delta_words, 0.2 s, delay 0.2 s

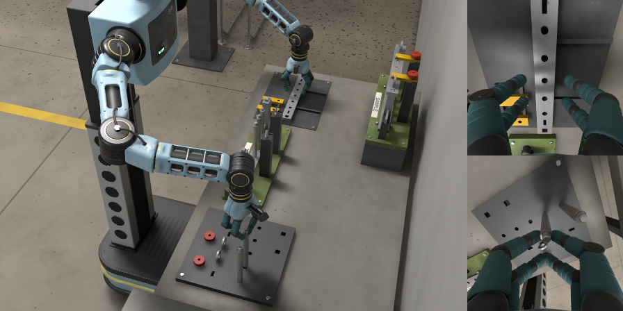R 21 1169 971, 1 100 0, -70 0 -71, 9, tips 19 -11 130, 19 14 131, -19 5 128, -19 -5 128. L 242 1268 1755, 0 100 0, 95 0 -32, 50, tips 18 33 131, 19 -33 131, -19 -33 131, -19 33 131. Base. Camera 1319, 0 68 73, 100 0 0

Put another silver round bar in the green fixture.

R up 11 tipaway 0 close 9t500517491i500473486m500481489r500519489 L right 0 tipaway 0 open 1t500500500i500500500m500499500r500501500 B500500500
